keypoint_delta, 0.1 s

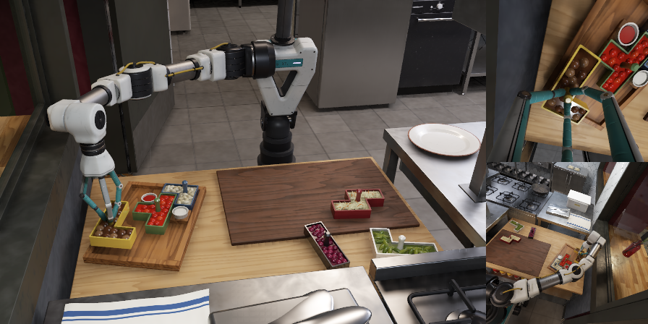R -365 810 1066, 5 100 -4, 100 -5 -7, 8, tips 0 -9 198, 10 6 199, -8 5 199. Base. Camera 1683, 0 51 86, 100 0 0

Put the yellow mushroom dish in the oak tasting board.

R499508502490501499517498497t500519493i472484486m529486485 B500500500
